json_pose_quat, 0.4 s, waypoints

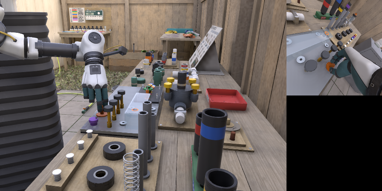R 271 -486 44, 0 -2 -100, -18 -98 2, 14, tips 15 31 124, 24 61 126, 7 60 126, -10 40 66, -22 39 60. Base. Camera 127 -1180 326, 36 87 -33, 92 -39 0
{"arm": {"position": [0.271, -0.486, 0.044], "rotation": [0.011, 0.996, -0.089, 0.001], "gripper": 0.014, "thumb": [0.015, 0.031, 0.124], "index": [0.024, 0.061, 0.126], "middle": [0.007, 0.060, 0.126], "ring": [-0.010, 0.040, 0.066], "little": [-0.022, 0.039, 0.060]}, "base": [0.000, 0.000, 0.000]}

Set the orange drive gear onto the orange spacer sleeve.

{"arm": {"gripper": 0.000, "thumb": [0.015, 0.038, 0.124], "index": [0.024, 0.052, 0.125], "middle": [0.007, 0.053, 0.125], "little": [-0.021, 0.040, 0.059]}}
